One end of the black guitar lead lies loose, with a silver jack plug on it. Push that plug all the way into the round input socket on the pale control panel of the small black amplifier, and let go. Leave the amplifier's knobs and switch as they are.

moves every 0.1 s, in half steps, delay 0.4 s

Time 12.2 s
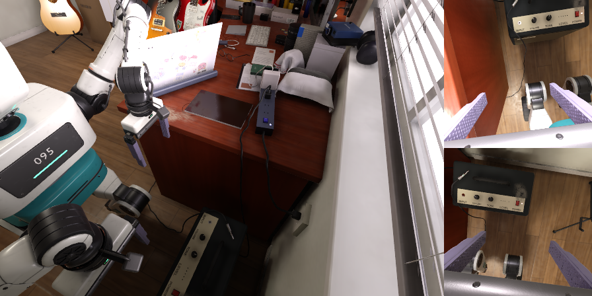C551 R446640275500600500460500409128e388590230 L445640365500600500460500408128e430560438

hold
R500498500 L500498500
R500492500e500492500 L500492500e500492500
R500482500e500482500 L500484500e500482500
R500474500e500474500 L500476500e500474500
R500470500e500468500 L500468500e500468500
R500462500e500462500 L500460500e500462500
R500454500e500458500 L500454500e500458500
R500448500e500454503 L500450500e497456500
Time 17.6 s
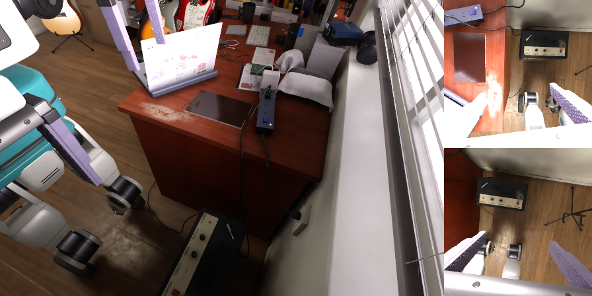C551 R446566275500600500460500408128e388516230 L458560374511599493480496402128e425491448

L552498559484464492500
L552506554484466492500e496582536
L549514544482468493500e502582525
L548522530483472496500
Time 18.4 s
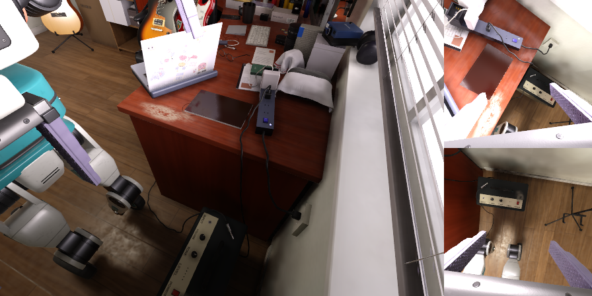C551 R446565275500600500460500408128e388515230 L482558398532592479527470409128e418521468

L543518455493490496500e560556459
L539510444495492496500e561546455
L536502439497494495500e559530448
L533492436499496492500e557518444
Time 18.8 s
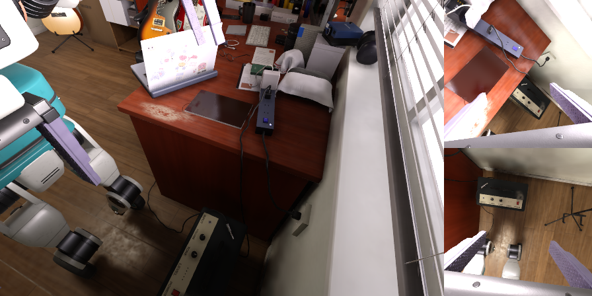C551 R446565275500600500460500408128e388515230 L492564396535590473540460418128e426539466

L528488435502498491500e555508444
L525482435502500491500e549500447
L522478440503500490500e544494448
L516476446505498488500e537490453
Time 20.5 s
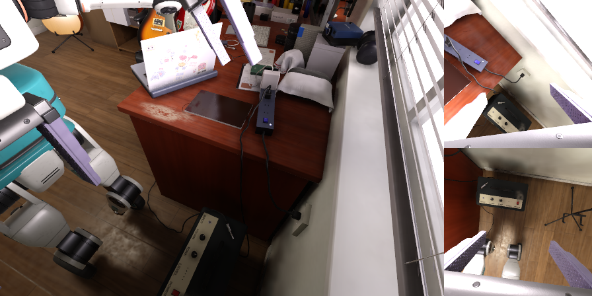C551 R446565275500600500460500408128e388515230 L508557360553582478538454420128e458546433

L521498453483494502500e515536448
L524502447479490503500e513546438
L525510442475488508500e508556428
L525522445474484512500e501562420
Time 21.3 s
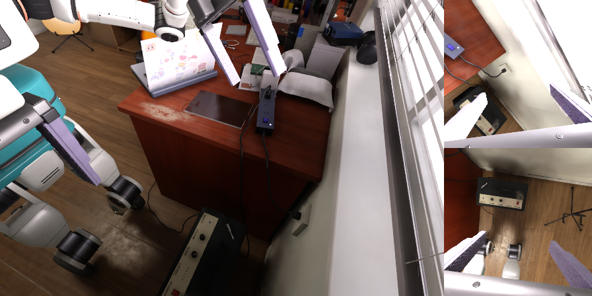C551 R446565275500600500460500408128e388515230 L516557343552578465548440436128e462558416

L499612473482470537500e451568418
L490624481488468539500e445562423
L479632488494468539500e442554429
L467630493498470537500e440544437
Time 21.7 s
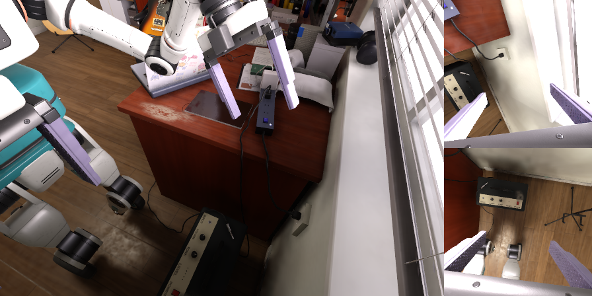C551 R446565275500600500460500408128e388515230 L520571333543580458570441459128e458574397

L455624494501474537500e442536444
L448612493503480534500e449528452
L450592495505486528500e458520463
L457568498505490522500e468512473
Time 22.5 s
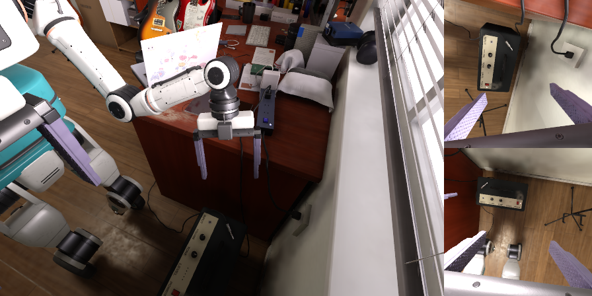C551 R446565275500600500460500409128e388515231 L505623328510593464599488496128e434594369

hold
hold
hold
R500504500 L499504502
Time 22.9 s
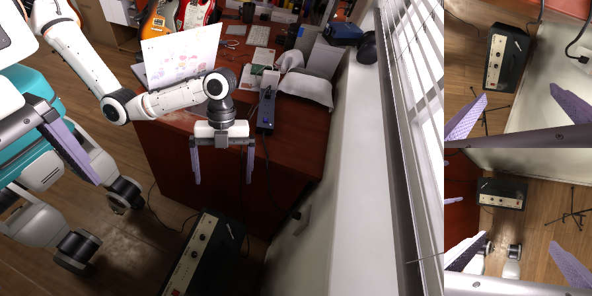C551 R446565275500600500460500408128e388515230 L502627327506593465600493499128e431595366

R500514500e500514500 L499514502e500514500
R500524500e502526501 L500524500e501526498
R501532498e502534501 L501532498e501534498
R500538500e500538500 L500538500e500538500
R500548500e501544498 L500548500e499542502
R500550500e501544498 L500550500e499542502
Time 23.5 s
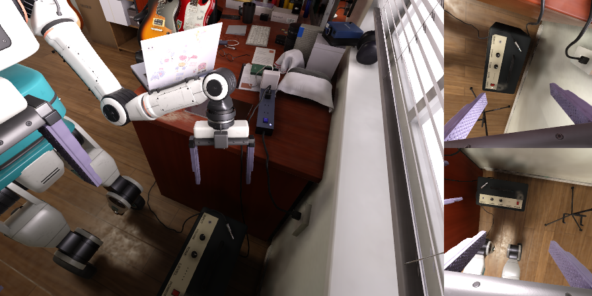C551 R446567275500600500460500409128e388517230 L502628328506593465600493499128e431596367

R500544500e500540500 L500544500e499540502
R500538500e500538500 L500538500e500538500
R500538500e500538500 L502538501e500538500
R500538500e500538500 L500538500e501538498
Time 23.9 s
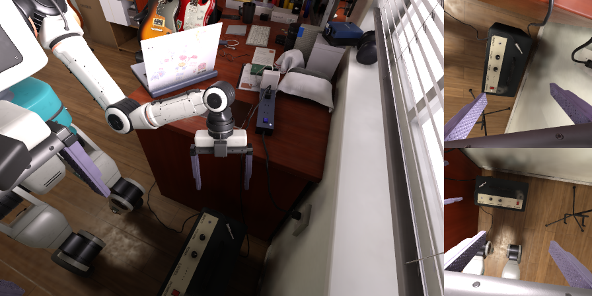C551 R446576275500600500460500408128e388525230 L502637328506593465600493499128e431605367

R500538500e500540500 L500538500e500540500
R500540500e500540500 L500540500e500540500
R500540500e500540500 L500540500e500538500
R500536500e500538500 L500536500e500538500
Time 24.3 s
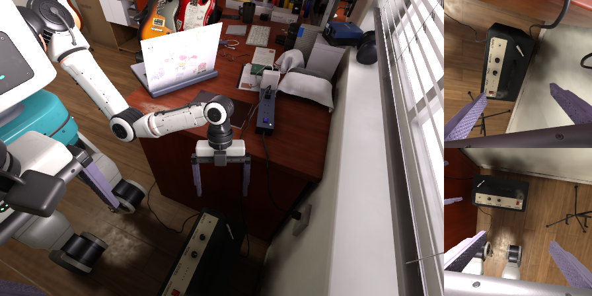C551 R446585275500600500460500409128e388534230 L502647328506593465600493499128e431614367

R500538500e500538500 L500538500e500538500
R500538500e500538500 L500538500e500538500
R500536500e500536500 L500536500e501538498
R500536500e500538500 L500536500e501538498
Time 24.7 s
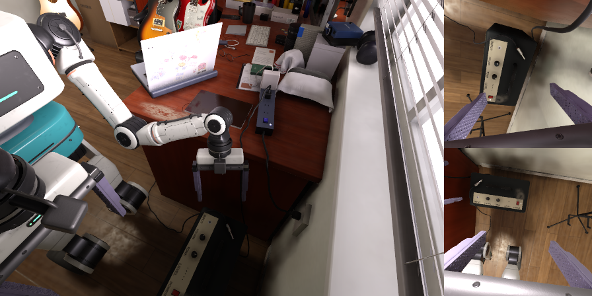C551 R446594275500600500460500408128e388543230 L502656328506593465600493499128e431622367

R500538500e500540500 L500538500e500538500
R500538500e500538500 L500538500e500538500
R500540500e500538500 L500540500e500538500
R500538500e500538500 L500538500e500538500
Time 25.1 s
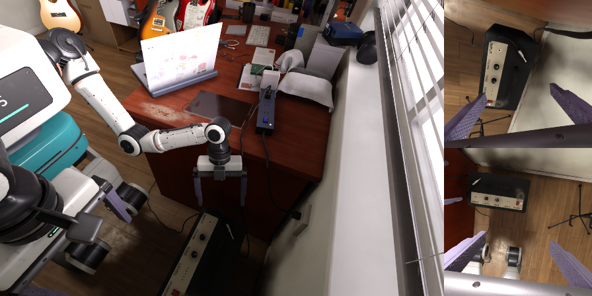C551 R446603275500600500460500409128e388552230 L502664328506593465600493499128e431631367

R500536500e500538500 L500536500e502538501
R500536500e500538500 L500536500e502538501
R500536500e500536500 L500536500e501538498
R500530500e500534503 L500530500e503536497
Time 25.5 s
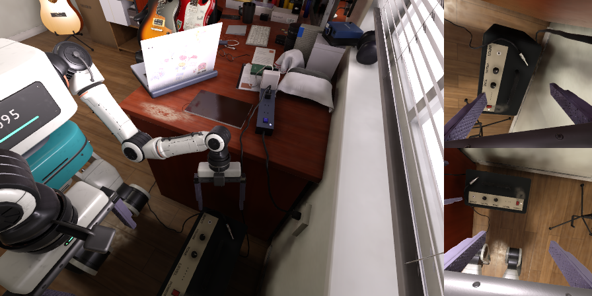C551 R446611275500600500460500408128e388561230 L502673328506593465600493499128e431640367

R500520500e500526503 L500520500e504528498
R500512500e502514501 L500512500e503516500
R500504500 L500504500
hold
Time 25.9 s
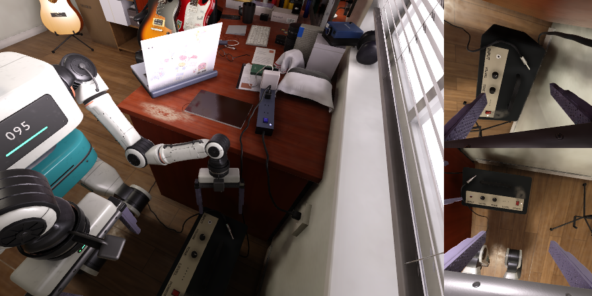C551 R446620275500600500460500409128e388569230 L502681328506593465600493499128e431648367

hold
hold
L516532500502482504460
L533562498504464508460
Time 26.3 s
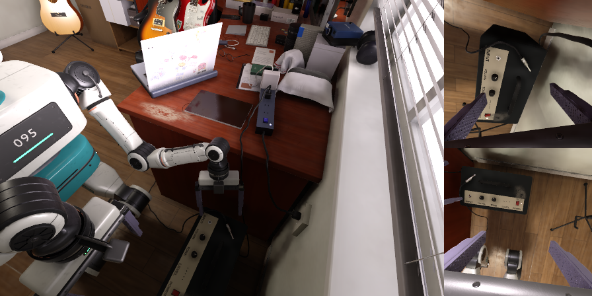C551 R446622275500600500460500408128e388573231 L502684328506593465600493499128e431652366

L539578496505456509460
L539582496505456507500
L528582497503466505460
L514574499503480503460
L507562501500490500460
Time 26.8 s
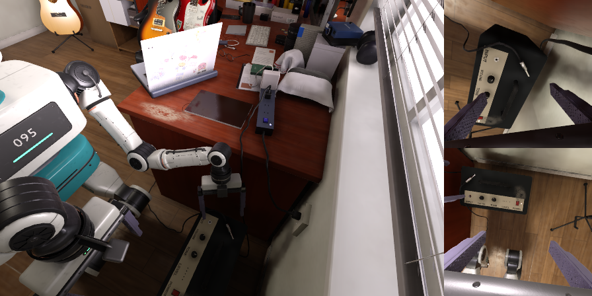C551 R446623275500600500460500408128e388573230 L506691327508594467599496512128e431652366

L503548500498494499479
L501526498
L500508500
hold
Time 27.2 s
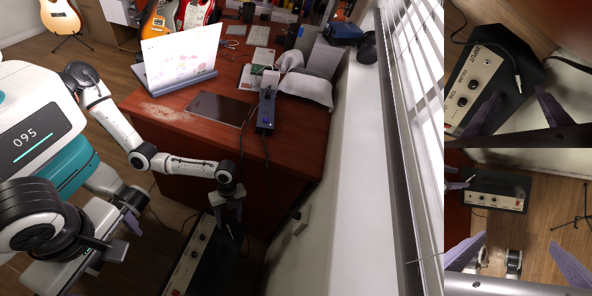C551 R446623275500600500460500408128e388573230 L512708327510596473593500536060e433650365

hold
hold
L501504498
L501510498502500501500
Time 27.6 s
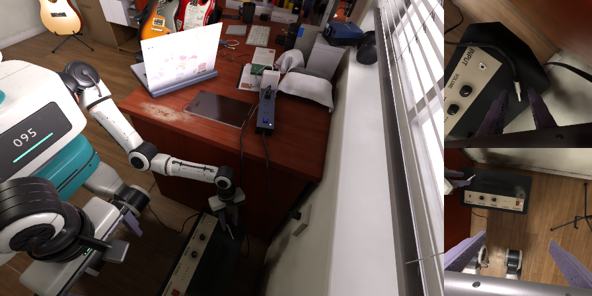C551 R446623275500600500460500409128e388573230 L512715327511596473592500539039e432651366

L500512500
L500510500
L500512500
L500512500
L500510500
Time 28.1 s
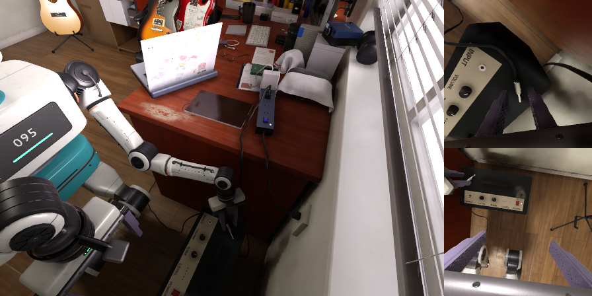C551 R446623275500600500460500409128e388573230 L512716327511596473592500538039e433651366

L500510500
L500512500
L500512500
L503510500
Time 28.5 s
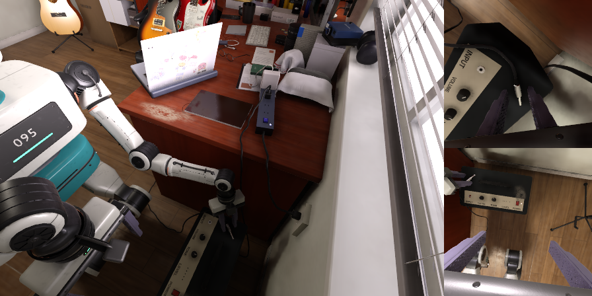C551 R446623275500600500460500408128e388573230 L512719327511596473592500539039e433651366

L501510498
L500508500
hold
hold
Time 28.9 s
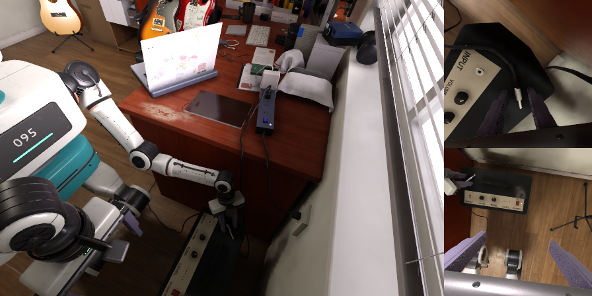C551 R446623275500600500460500408128e388573230 L512721327511596473592500539039e433651367

L500504500500502500462
hold
L500504500500500500500
hold
hold
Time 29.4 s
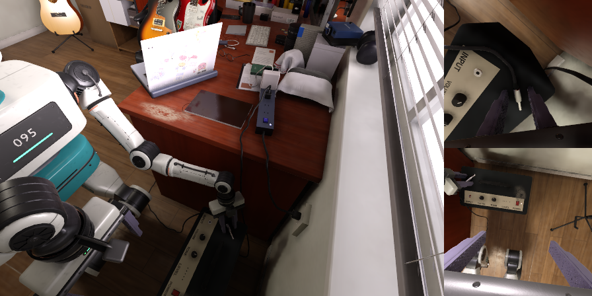C551 R446623275500600500460500408128e388573230 L512722327511596473592500539038e434651367

L500500500
L498500499
hold
hold
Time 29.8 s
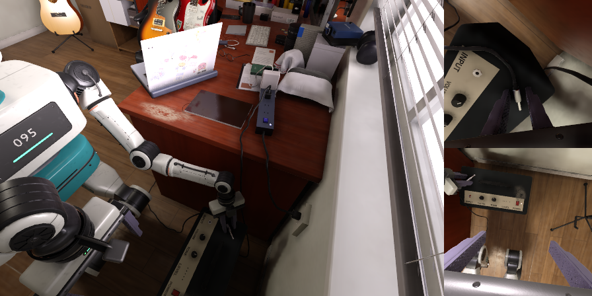C551 R446623275500600500460500408128e388573230 L513722327511596473592500538020e434651367

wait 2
L500470503508510496500
L499442507519520493500
L497438513526526491500
L494448516529530490500
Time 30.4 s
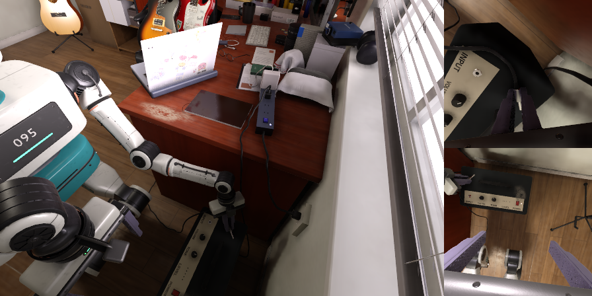C551 R446623275500600500460500409128e388573230 L513722327511596473592500538012e434651367

L492458516532532490500
L489468517533534488500
L487476515533534488500
L486480514532532490500
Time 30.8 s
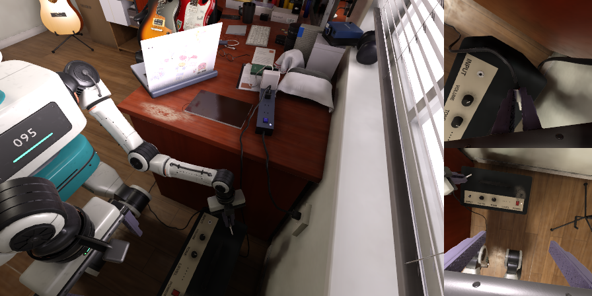C551 R446623275500600500460500408128e388573230 L512711329514598486597490522012e433650365

L487482513532532490500
L487484513533534488500
L485486511531534487500
L482490509530532489500
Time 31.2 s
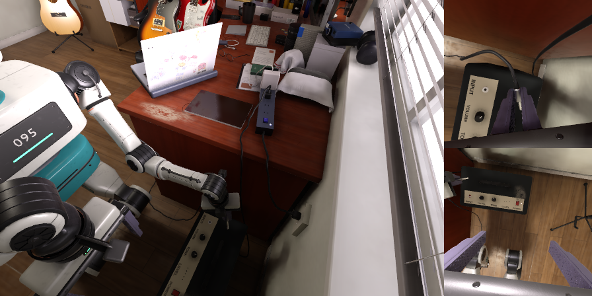C551 R446623275500600500460500408128e388573230 L510704332522597506597479493012e430652364

L484492507532532490500
L484494507533534488500
L482498506533534488500
L479502503532532490500e484520528
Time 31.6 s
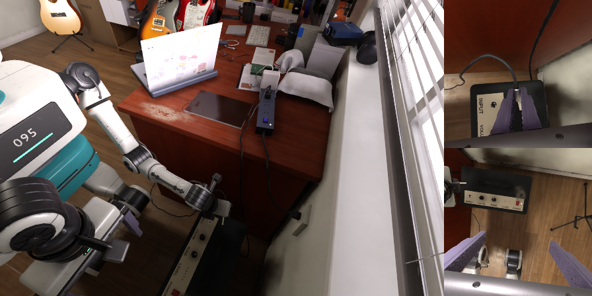C551 R446623275500600500460500408128e388573230 L506701335535591522589475462012e426655366

L480506502530532489500
L480510502530532489500
L480520499532532490500
L484530497530532489500
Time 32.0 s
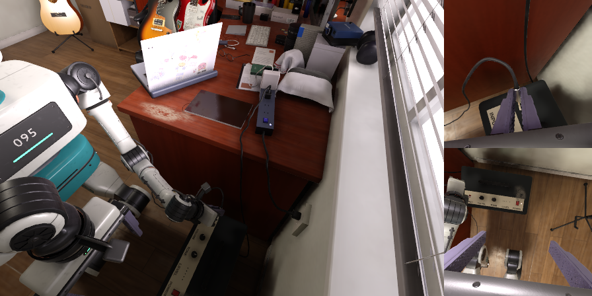C551 R446623275500600500460500408128e388573230 L502700336550580532573481435012e421660370

L488536498523524491500
L493534496515516494500
L497520497
L500506500
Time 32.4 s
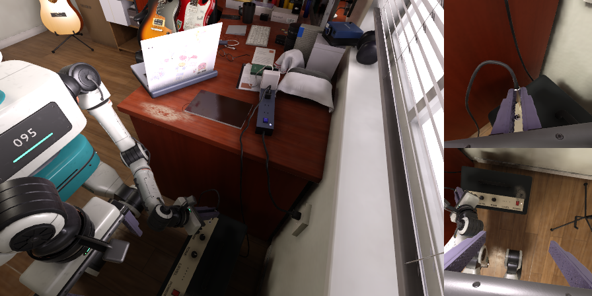C551 R446623275500600500460500408128e388573230 L498703336565567536553493416012e417664376

hold
hold
hold
hold
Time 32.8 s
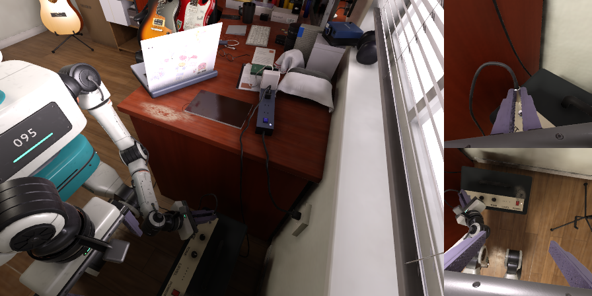C551 R446623275500600500460500409128e388573230 L496709336571561535544500410012e415666379

hold
L494508498503500500500
L490514494
L491516495
L498514499
L502508501
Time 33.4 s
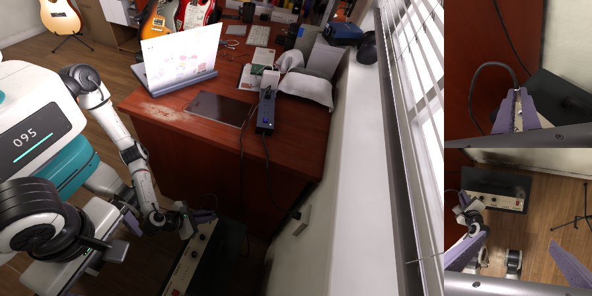C551 R446623275500600500460500408128e388573230 L496709336571561535545499410012e415666379

L503504503
L503504503
L504502501501500498500
L500500500505500491500
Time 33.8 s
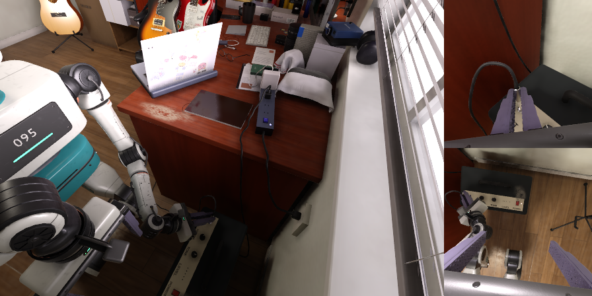C551 R446623275500600500460500409128e388573230 L495712335571560536545500410012e414666378

L497500497510500482500
L494502498512500476500
L493502496512500476500
L493504496510502482500
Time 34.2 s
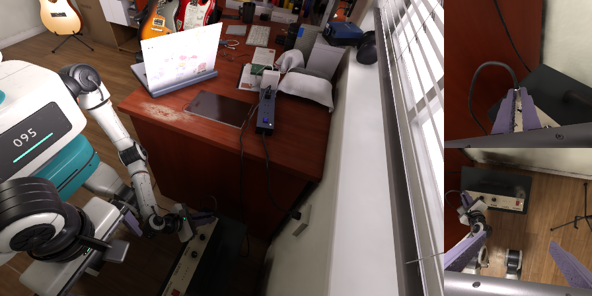C551 R446623275500600500460500408128e388573230 L496713335571561536545501410012e414666378

L494504498506502487500
L496502499
L498500499501500498500
hold
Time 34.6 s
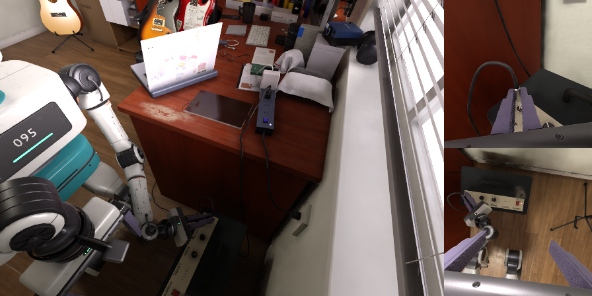C551 R446623275500600500460500409128e388573230 L494713334580545540545500411012e413666375

hold
L498514499
L498526499
L498530499
